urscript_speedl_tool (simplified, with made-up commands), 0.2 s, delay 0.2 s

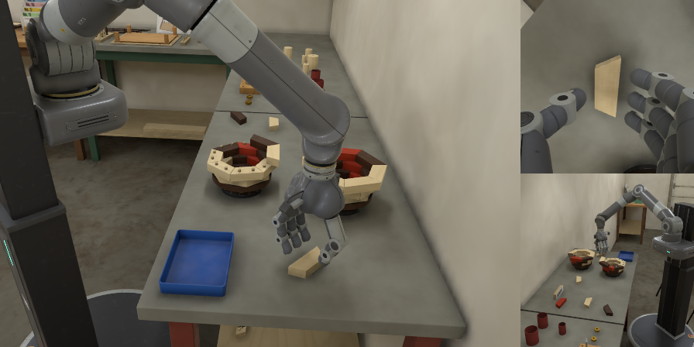R 120 553 671, 0 100 0, -70 0 71, 50, tips 0 -38 176, 30 35 178, 0 35 178, -30 35 178. Base. Camera 610, 1 49 87, 100 -3 0

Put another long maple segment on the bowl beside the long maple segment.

speedl(in_tool([0.000, 0.002, 0.045, 0.00, 0.00, 0.00]), a=5)
rq_move(196)
set_thumb([0.000, 0.012, 0.000])
set_index([0.000, -0.012, 0.000])
set_middle([0.000, -0.012, 0.000])
set_ring([0.000, -0.012, 0.000])
set_base([0.000, 0.000, 0.00])
